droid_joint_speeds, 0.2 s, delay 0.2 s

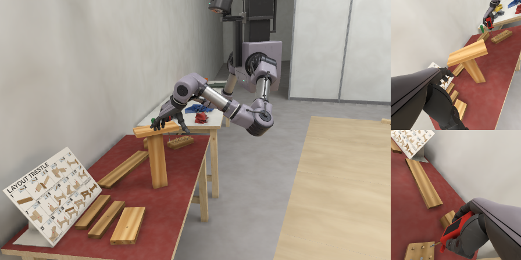R joints 9 21 107 19 -79 4, 516 -374 219, -1 -3 -100, 100 3 -1, 35, tips 15 23 124, 23 73 125, 5 73 125, -13 72 122, -32 67 109. L joints 24 53 112 76 -94 -18, 489 405 402, -4 4 -100, -71 70 5, 96, tips 15 31 111, 28 -125 111, 5 -126 112, -18 -126 109, -44 -119 89. Torso joints 578. Base. Camera 504 1496 801, -9 -94 -34, -99 12 -6

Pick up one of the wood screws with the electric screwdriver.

[0.05, 0.05, 0.09, 0.05, -0.13, 0.05, 0.78, 0.000, 0.000, 0.000, 0.000, 0.000, 0.000, 0.000, 0.000, 0.000, 0.000, 0.000, 0.000, 0.000, 0.000, 0.000, 0.00, 0.00, 0.00, 0.00, 0.00, 0.00, 0.00, 0.000, 0.000, 0.000, 0.000, 0.000, 0.000, 0.000, 0.000, 0.000, 0.000, 0.000, 0.000, 0.000, 0.000, 0.000, 0.000, 0.000, 0.000, 0.00]
